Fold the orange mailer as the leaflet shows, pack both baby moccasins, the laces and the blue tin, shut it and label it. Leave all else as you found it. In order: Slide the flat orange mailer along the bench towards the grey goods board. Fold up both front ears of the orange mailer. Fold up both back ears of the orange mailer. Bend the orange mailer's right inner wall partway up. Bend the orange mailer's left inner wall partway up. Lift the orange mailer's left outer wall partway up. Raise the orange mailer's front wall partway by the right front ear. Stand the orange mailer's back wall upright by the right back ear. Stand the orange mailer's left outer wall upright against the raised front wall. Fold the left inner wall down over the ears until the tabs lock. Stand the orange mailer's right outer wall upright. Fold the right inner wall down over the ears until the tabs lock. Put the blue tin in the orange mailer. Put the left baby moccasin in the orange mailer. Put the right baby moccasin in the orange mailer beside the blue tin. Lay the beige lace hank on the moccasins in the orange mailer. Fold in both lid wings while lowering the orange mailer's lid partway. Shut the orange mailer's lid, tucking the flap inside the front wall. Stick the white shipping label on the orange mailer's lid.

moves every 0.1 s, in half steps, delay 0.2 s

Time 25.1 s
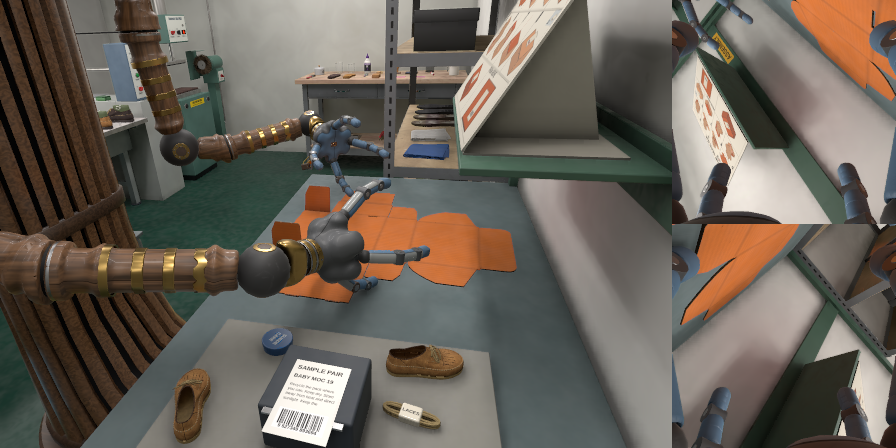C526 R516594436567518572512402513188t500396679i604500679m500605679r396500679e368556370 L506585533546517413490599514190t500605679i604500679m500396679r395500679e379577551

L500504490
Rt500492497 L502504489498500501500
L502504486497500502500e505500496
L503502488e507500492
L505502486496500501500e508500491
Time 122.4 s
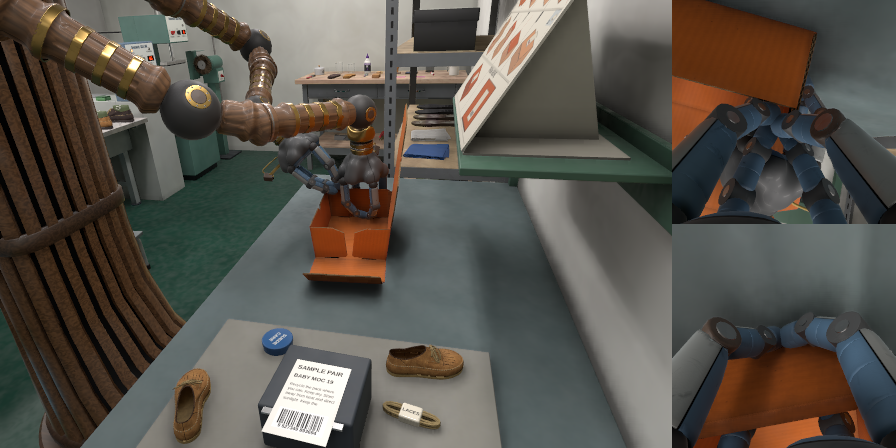C526 R514618516505600507539505408008t500488676i512495672m502516674r490509671e430533449 L492598518569569480452565559000t500496672i513495681m502484681r488491682e429514629

Rt500506497i496505499m498494498r502491500 Lt500503502i481505490m498520490r520509489
Rt500505497i497505499m498495498r501491501 Lt500502502i480505489m498521489r521509489
Rt500505497 Li479505489
Ri498505499m498496498r500491501 Li481505490m498520489r519509489
Rt500505498m498496499 Lt500504503i482505491m498519491r518509491
Rt500504498i498505500 Lt500506504i485505493m498515493r514509493
Lt500507503i486505493r513509493
Rm498497500r500491502 Lt500509504i488505494m498512494r511509494
L512532496
L510534497t500505503i480504489m499520489r520508489
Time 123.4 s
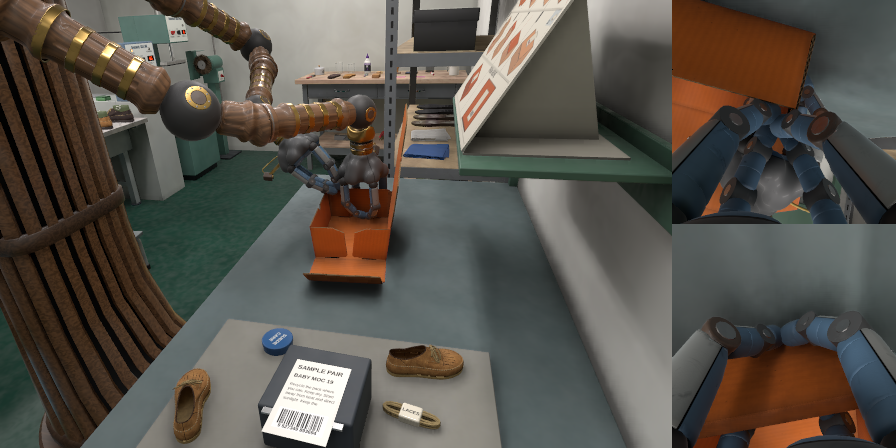C526 R514618516505600507539505408010t500487677i514495674m502516674r488508672e429533449 L492599518569570480452565559000t500495672i513496682m502484682r487492682e429514629

L509534496t500501502i474503485m499527484r530506487
L511536495t500505505i481504490m499521489r523506492
L511536495t500508506i485504493m499517491r518507493
Lt500508506r518507492
hold
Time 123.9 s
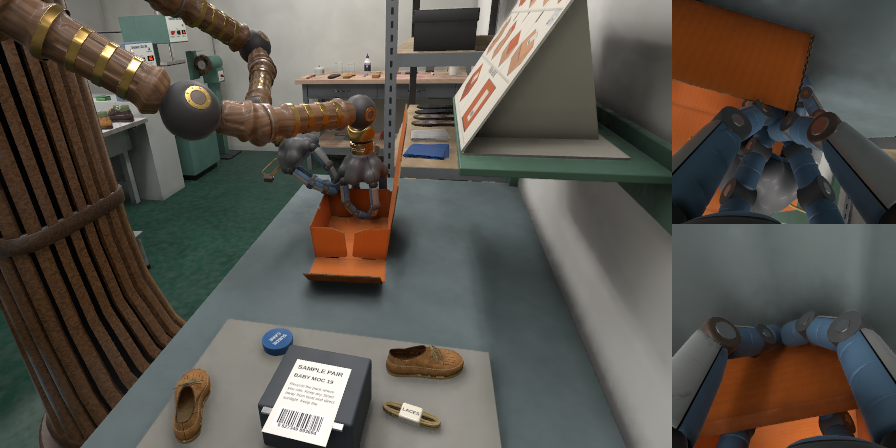C526 R514618516505600507539505408010t500487677i514495674m502516674r488508673e429533449 L492599519570569480452566558000t500492670i512496682m501483683r488493684e428515629

hold
R494512499 L510518493
R494506499 L508498491501500504500
R494500499 L506482488
R493496500 L502470489500498500500m498517492e515486497
R491496502 L497474492t500504504i483500492r519503491
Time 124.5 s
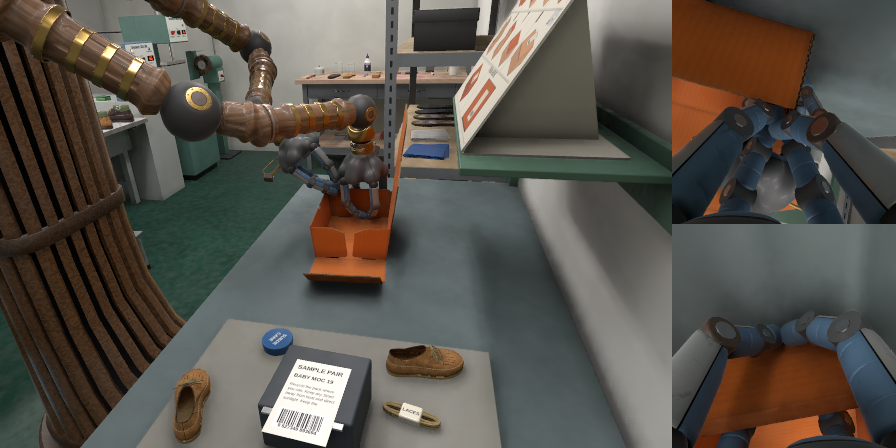C526 R514618516504600507539505408010t500487677i514494674m501517674r487508674e429534448 L493598518569569480451565558000t500495672i513499683m502484682r488496684e429515629

Ri498506499m500496498r502492499 Lt500510507i493500496m498508497r507502494
Lr507502494
hold
R496502498 L499498498
Lm498508496
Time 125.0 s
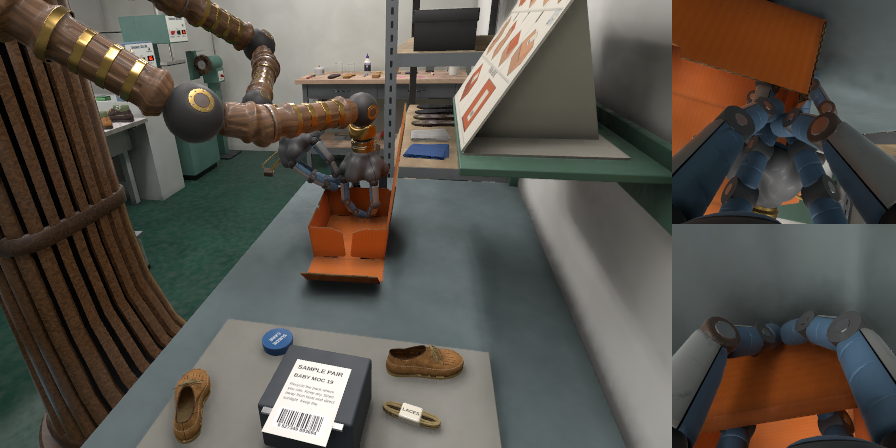C526 R514617517503600507539505408012t500486678i514494675m500517675r486508674e429534448 L493594517569569481451565558000t500496673i514500683m502485683r487499684e430513628

Rm501496498 Lt500510506
Lt500510505m498507496
hold
hold
Lt500510506
Ri498507499m502495498 Lt500509505i491499495m498507496r510500495
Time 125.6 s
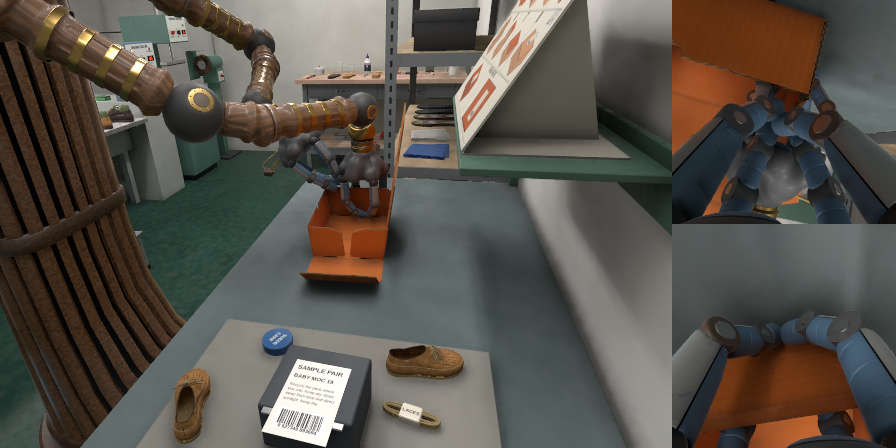C526 R514617517503600507539505408012t500486678i514494675m500517675r486508674e429534448 L493594517569569481451565558000t500498673i514501683m502486682r486501683e430513628

hold
Li490498495r510499495
Li489498495r511499495
Lt500508505
hold
Lt500508505r511499494
hold
Lt500508505
Rt499506497m503495497 Lt500509505
hold
Li489498494
Lt500508505i488498494m498506496r512498494
Lt500507505r513498494
L499498498498500501500i487497494m498506496
L500496500491492504500t500508505
L501494504482482509500
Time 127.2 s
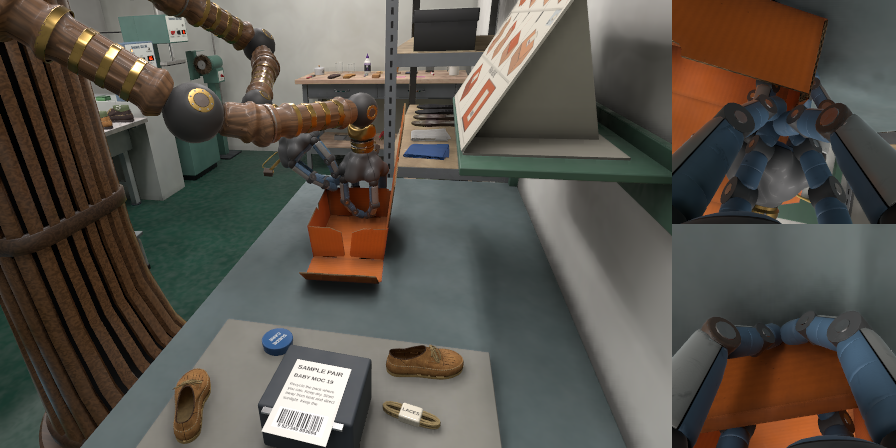C526 R514617517503600507539505408011t500486678i515494675m501517675r486508674e429534448 L493595517569569481451565558000t500500671i513503682m502488681r487502682e430513628

L502492506477478512500
L503494508477476512500m496505497
L504496509475476511500
L507500510475476511500i487496493
L507508510483484507500t500507504
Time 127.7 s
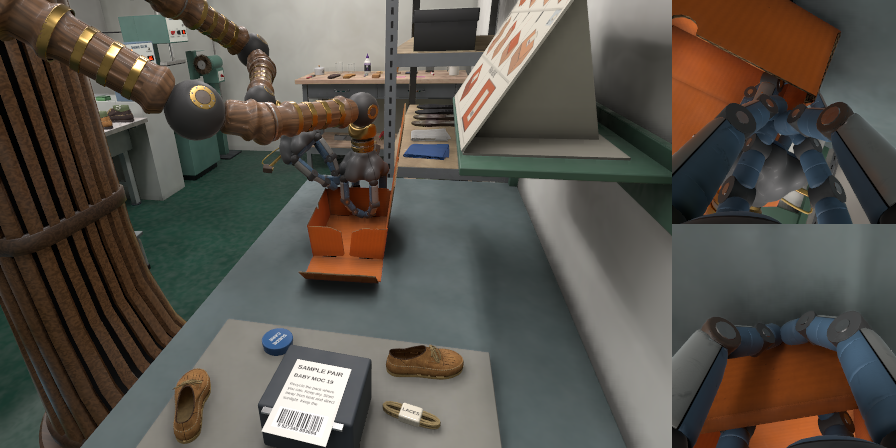C526 R514617517502600506538504408011t500486678i515494675m501517675r486508674e430532449 L493594518566572479438568539000t500501672i513504683m507489680r487503683e424518630

L508518507
R496500495t499505497i499507500m503495497 L508524507498496501500i487496493e500506497
R496498495i498506499m499497498 L509526508m489502498
R496500495 L509530508t500505505i486496496m489502499r516498495
R496502495 L510536507r516499495
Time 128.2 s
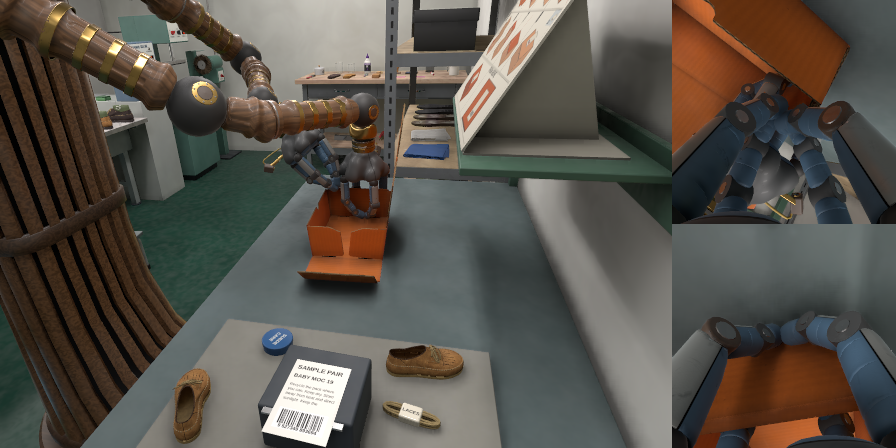C526 R514618517502600504537503407011t500486678i514495674m501517675r486508674e430531451 L493595518566572477432569524000t500501672i513505683m511490679r487502683e418523631

R496504495 L511538505i486496495
R496506495 L514542505t500507504i487496493
L515538504t500502502i480496490m488509495r521507490
R496508495 L515536504t500501502i479497489m489512494r522508489
Lt500501503i478497489m489514494r523508489
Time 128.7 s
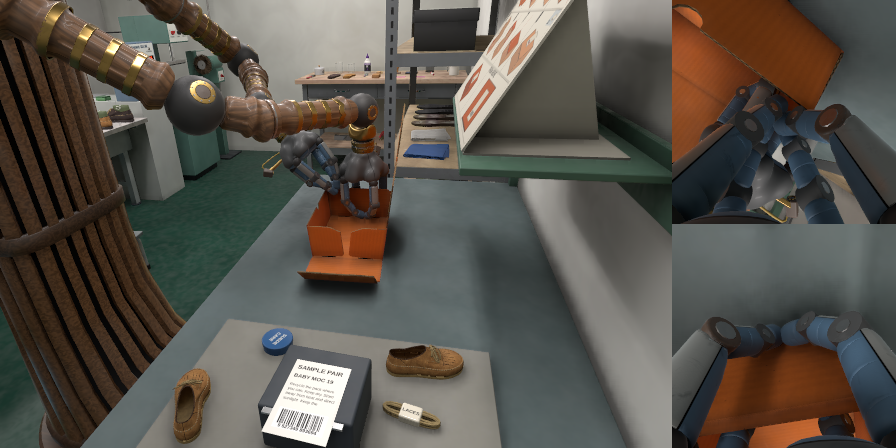C526 R514618517503600504537503407011t500487677i514495674m501517675r487508674e430531451 L493598518567571478433570524000t500499672i512504684m511489679r489492684e416525630

Lt500500502i478496488m489515493r524510488
Lt500500502i476497487m489517491r526510487
Lt500499501i475497486m489519490r527511486
Lt500499500i474497485m489521488r528511485
Lt500498500i473497485m489522488r529512485
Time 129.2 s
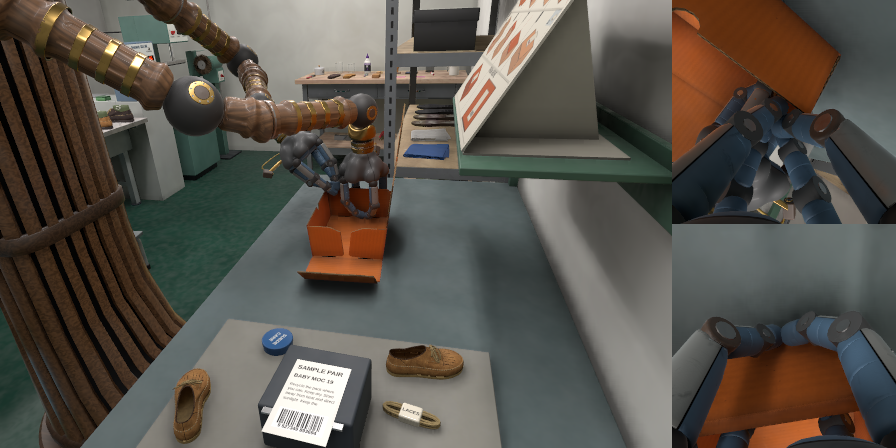C526 R514618517503600505538503407011t500487677i514495674m501517674r487508674e430532451 L492599518566572478432570524000t500496672i511503684m511488679r489489684e416525630

L518528501t500498499i471497484m489524487r531512484
R498506497505490504500 L514512499501504504500t500497498i470497482m489525485r532512482
R500506497504484509500i497504499m499497499r501493500 L509494498502508503500t500496497i469497481m489526484r533512481
R502504499504482512500 L514486495t500494496i467496480m489527483r534511480
R502502499504482512500 L518484494500504500500t500495498i471495483m489524486r531511484
R497502500502488506500t500506497i498504499m502499501r502496499 L515492497t500510506i495495495m489504499r504511496
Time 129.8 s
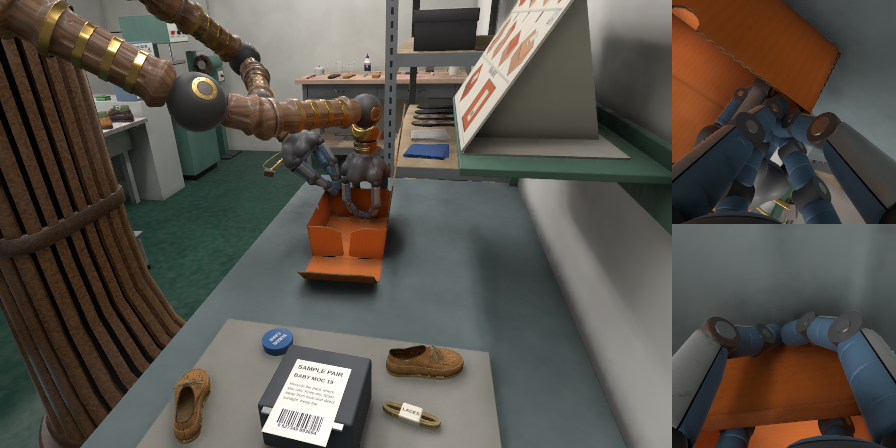C526 R514618517498600506543506410011t500486677i514495674m500516674r486507674e432529453 L493598518565573478432568526000t500496673i511505684m511489680r490489683e418523630

R494502499501496502500 L509502496e515492494
R493502498i498503499m503499500r504497498 L508508497t500509505e512496493
L507512500e505502494
L507516500t500491495i466495483m490526484r534506483
Ri498501499r504497498 L507520500t500495498i473495488m490520488r528507488
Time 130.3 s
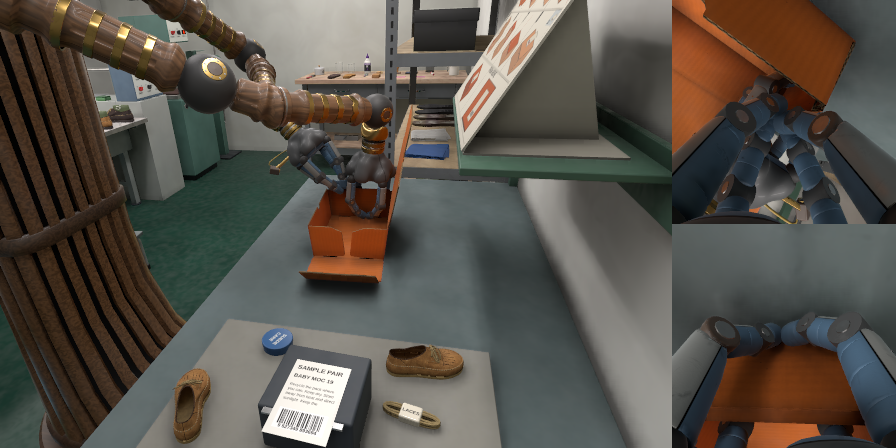C526 R515618517491599507549510414011t500485678i514496674m499516674r485505675e435522459 L497597517565572477433569528000t500499675i514505683m510490680r487494683e422521630

L509524498t500500501i480495492m490513493r520508492
L510526497t500501501i483495492m490511494r517509492
L512528499t500502501
Rm503499500r503498498 L512532499
L512532499
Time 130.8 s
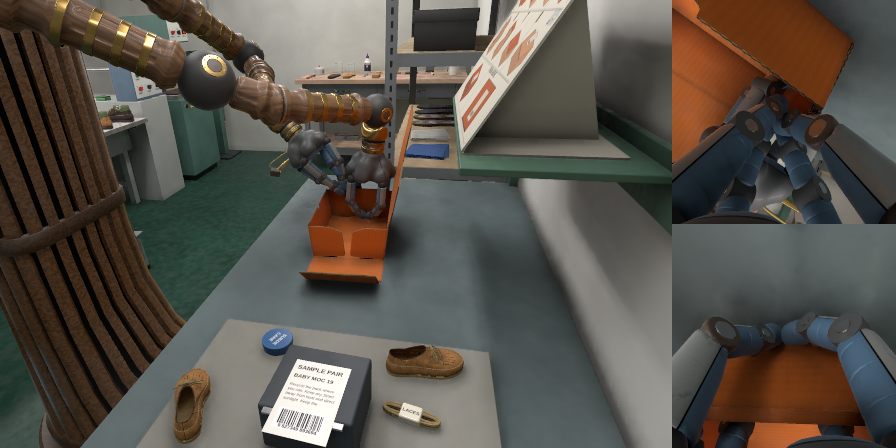C526 R515618517491599507549510414012t500486678i514496674m499517674r485506674e435521460 L498598517566572477433569528000t500497675i512505684m510489681r489490683e421522629

Ri497500498r503499498
hold
L513532498
hold
Ri498499499m503499501
hold
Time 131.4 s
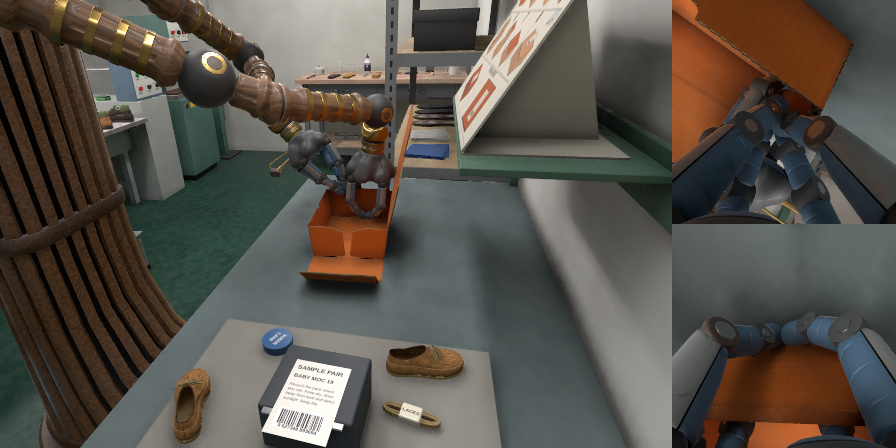C526 R515618517490599507549511414012t500486678i514495674m500517674r486506674e435520461 L497598517565572477433569528000t500496675i512505684m510489681r490489683e421522629

hold
R494504502501500494500i498505499 L513534498
R494504502500500493500 L514536495
L515540494
R493504500500500493500m500496499r502494499 L514542492
hold
R496504501
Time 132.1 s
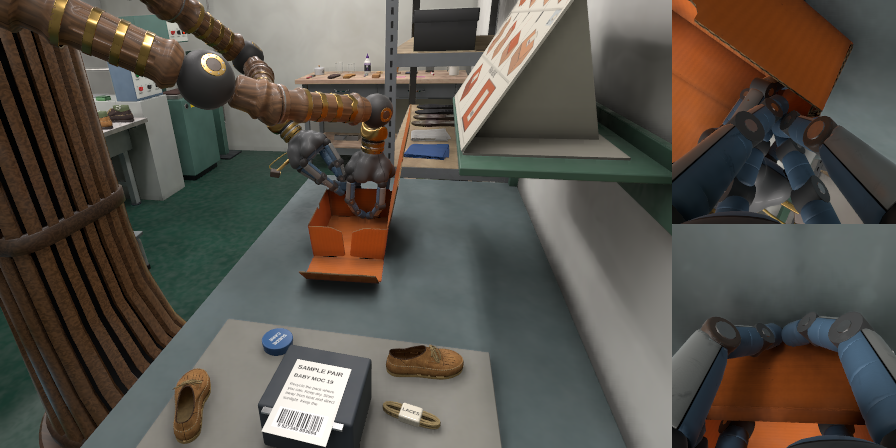C526 R514618517491599507549511414012t500486678i515496674m500517675r486506674e435521460 L497598517566572478434569528000t500495674i512504684m511489681r489488683e421523629

L515540494499500506500
hold
hold
R496502501498500491500t500508495i494503497m500494497r505495497 L514530495
R496500501t500515491i485503491m500484491r515495491 L510518497
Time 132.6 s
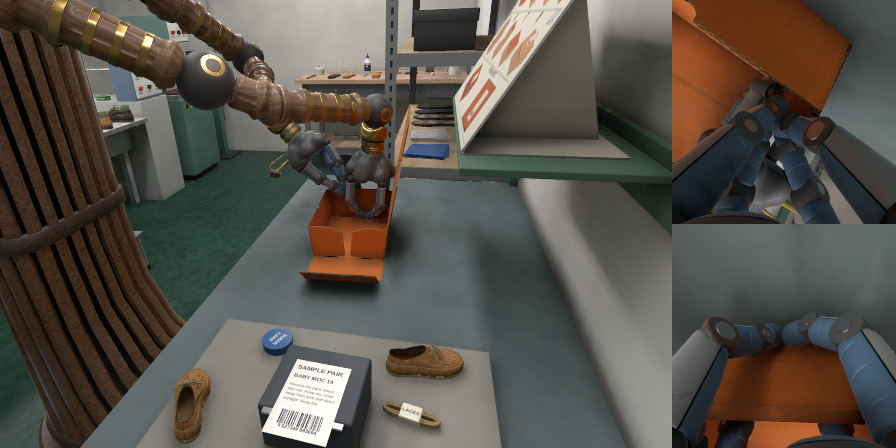C526 R514618517491599507550511414012t500486678i515497674m500517675r486505674e435521460 L497598517566572478434569528000t500495674i512504684m511488681r490488683e421523628

Rt500520487i479504486m500478486r521495486 L509508498
Ri479504486m501478486r521495486 L506500501
L504500499
Rt500519487
L503502500
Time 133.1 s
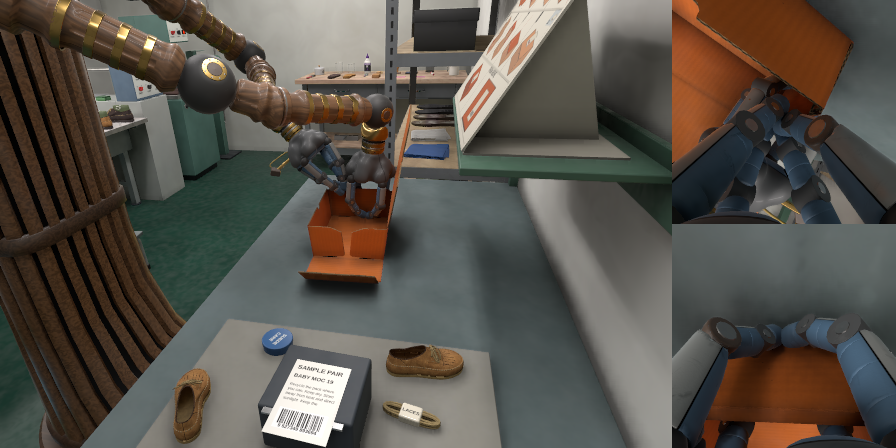C526 R515618517491599507549511414009t500487677i512496673m499516674r487505673e435522458 L498598517565573478433568528000t500497675i512506684m511490680r490490683e422522629

hold
hold
R494504499 L507510500
L510516500e510500493
R494506502 L513522501e510502493
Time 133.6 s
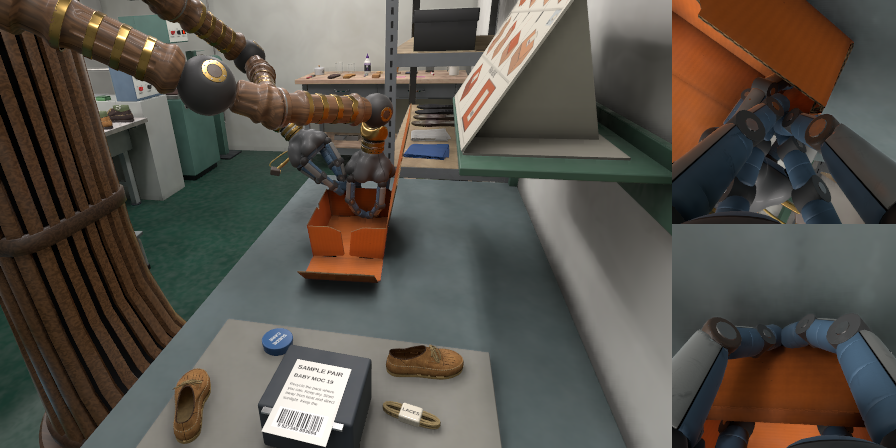C526 R514618517491599507549510414009t500487677i512496673m499516674r487505673e434523458 L497598517565573477433568528000t500497675i512506684m511490680r490490683e421522629

R494508502 L514530502e507508490
R494508502 L516536501e506512488
R494510502 L520540500e506514488
L520540500e506512488
Le507510490
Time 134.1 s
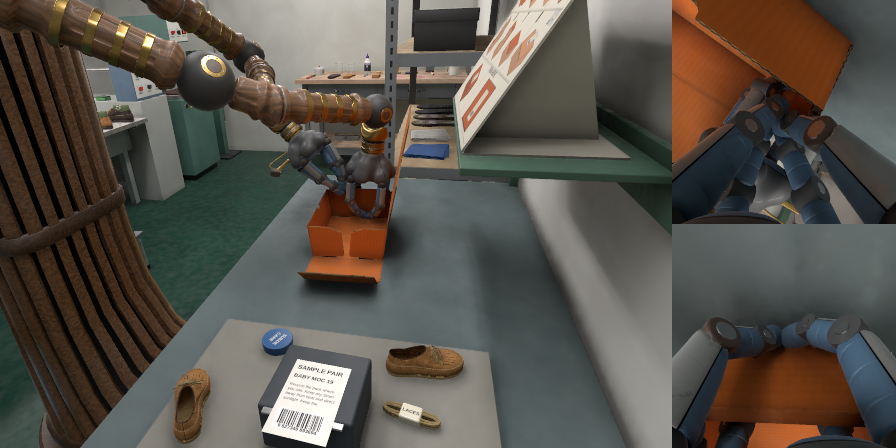C526 R514618517491599507549511414009t500487677i512497674m499516674r487506673e435521460 L497598517565572477433569528000t500495674i512505684m511489681r490488683e421522629

hold
hold
hold
R494506502t500514491i485503490m501483490r516496490
R494502502t500505497i495501497m500494497r505498497
Rt500499500i501500500m500501500r499500500
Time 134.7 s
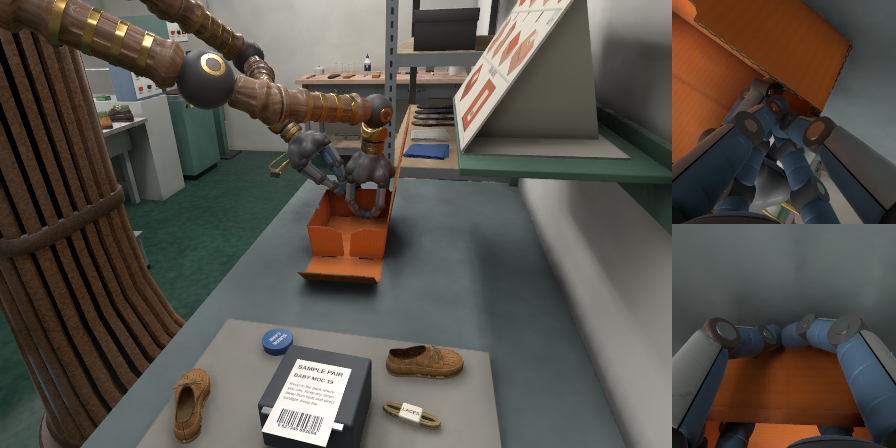C526 R514618517491599507549510414009t500487677i512497673m499516674r487506673e435521460 L497598517565572478433569528000t500495674i512505684m511489681r490488683e422523629

R494500502t500499500i501500500m500501500r499500500
R494490502t500498500i501500500m500501500r498499500
R497476502i501500500m500502500r498499500e494526462
R500468503t500493499i506501500m500506500r493498500e495526456
R501470502t500484500i517503502m501516502r482496503 Lm489513493
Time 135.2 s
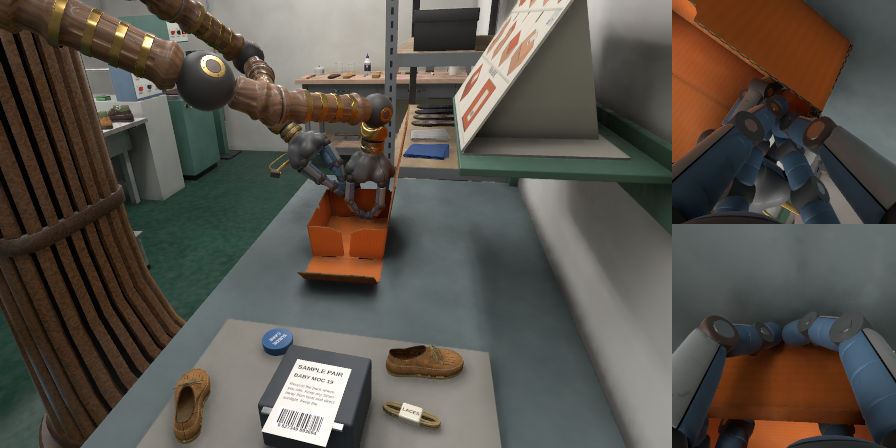C526 R514617517490599507549511414015t500484678i515496675m499519675r485507674e435522459 L497598517566572477434569528000t500495674i512505684m511489681r490488683e421523629

R500482500t500483501i517503504m501521503r478495504
Rt500490501i511502503m501514503r479494504
R500500503i505501502m500505502r485493503
Ri502501501m500498501r490494502
Rm500496500r495496501
